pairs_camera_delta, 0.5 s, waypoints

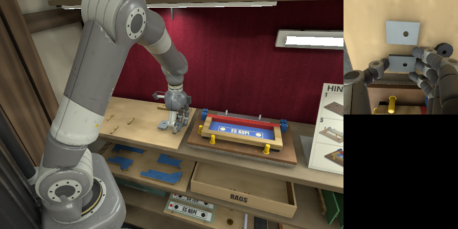R 24 46 930, 5 84 54, 34 -53 78, 54, tips 0 -37 175, 30 31 177, 0 41 178, -30 31 177. Camera 582, -5 -84 -54

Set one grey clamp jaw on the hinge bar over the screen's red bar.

position x=+3 y=-33 z=-21 rotation rx=+0.8 ry=+0.3 rz=-0.6 grip=-15 thumb thumb_x=+0 thumb_y=+11 thumb_z=-2 index index_x=+0 index_y=-2 index_z=+0 middle middle_x=+0 middle_y=-14 middle_z=-2 ring ring_x=+0 ring_y=-1 ring_z=+0
